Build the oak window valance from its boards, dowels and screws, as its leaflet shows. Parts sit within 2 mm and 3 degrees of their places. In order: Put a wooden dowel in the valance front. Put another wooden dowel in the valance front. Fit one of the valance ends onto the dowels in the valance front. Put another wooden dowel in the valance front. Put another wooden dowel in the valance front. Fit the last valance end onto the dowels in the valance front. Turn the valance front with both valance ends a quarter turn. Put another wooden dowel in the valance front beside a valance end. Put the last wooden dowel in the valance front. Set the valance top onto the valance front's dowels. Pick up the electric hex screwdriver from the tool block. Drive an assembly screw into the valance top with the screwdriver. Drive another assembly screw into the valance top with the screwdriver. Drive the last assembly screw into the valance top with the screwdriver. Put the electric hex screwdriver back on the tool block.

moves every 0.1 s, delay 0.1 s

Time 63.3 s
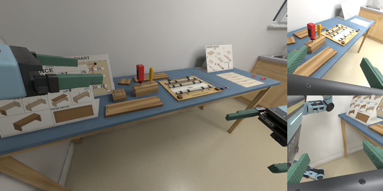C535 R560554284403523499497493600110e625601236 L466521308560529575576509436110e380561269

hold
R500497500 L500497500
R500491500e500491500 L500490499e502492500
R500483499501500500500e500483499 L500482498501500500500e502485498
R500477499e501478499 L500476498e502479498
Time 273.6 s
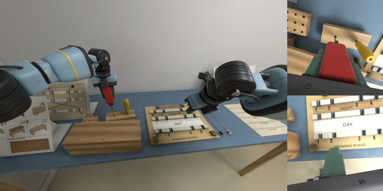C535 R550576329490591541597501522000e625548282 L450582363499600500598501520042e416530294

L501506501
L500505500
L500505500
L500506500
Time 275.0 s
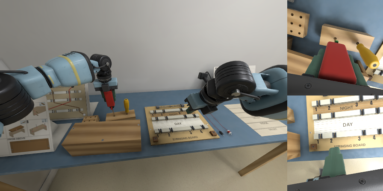C535 R550576329490591541597501522000e625548282 L450587364499600500598501520042e416533295

L500514500
L500520500
L500520500
L500518500
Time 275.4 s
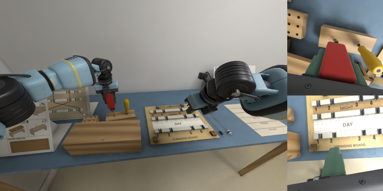C535 R550576329490591541597501522000e625548282 L450593364499600500598501520042e415536295

L500513500
L500508499
L500505499
L500502500
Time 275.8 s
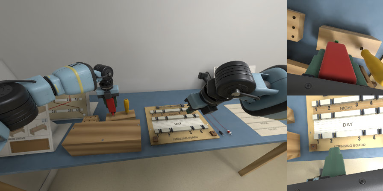C535 R550576329490591541597501522000e625548282 L450599364499600500598501520042e415539296

hold
hold
R500500500500500500540 L500501500500500500526
R500500500500500500540
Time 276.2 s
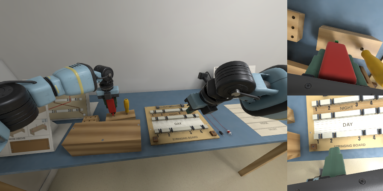C535 R550576329490591541597501522000e625548282 L450600364499600500598501520042e415539296

R500500500500500500540
R500500500500500500540
R500500500500500500540
R500500500500500500539
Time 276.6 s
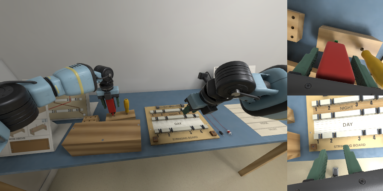C535 R550576329490591541597501522041e625548282 L450600364499600500598501520068e415539296

hold
hold
hold
hold
L500494500
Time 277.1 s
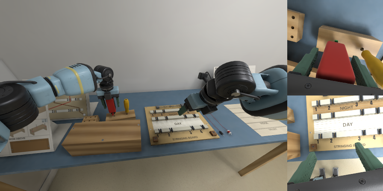C535 R550576329490591541597501522080e625548282 L450600364499600500598501520068e415539296

L500485500
L501474500
L501466499
L501463499
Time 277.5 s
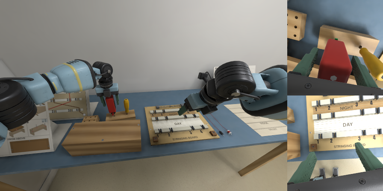C535 R550576329490591541597501522080e625548282 L450594364499600500598501520068e415536295

L501467500
L500474500
L500481500
L500488500
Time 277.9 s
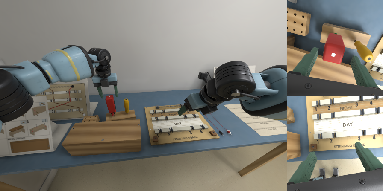C535 R550576329490591541597501522080e625548282 L451580364499600500598501520068e417530294

hold
hold
L500500500
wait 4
L500499501
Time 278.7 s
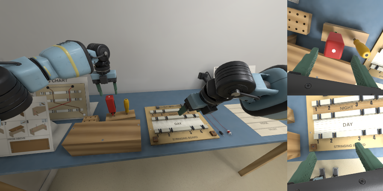C535 R550576329490591541597501522080e625548282 L451577364499600500598501520068e418529294

hold
L500500500
hold
hold
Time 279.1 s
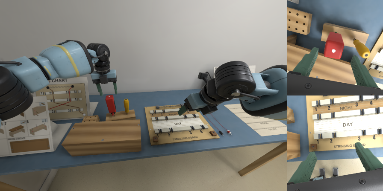C535 R550576329490591541597501522080e625548282 L451576364499600500598501520068e418528294

hold
hold
hold
hold
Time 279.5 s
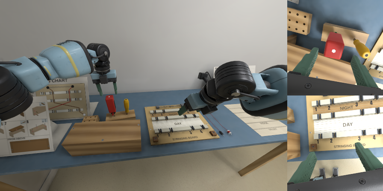C535 R550576329490591541597501522080e625548282 L451576364499600500598501520068e418529294

hold
hold
hold
hold
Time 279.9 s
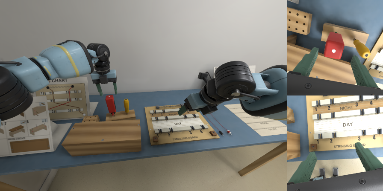C535 R550576329490591541597501522080e625548282 L451576364499600500598501520068e418529294

done
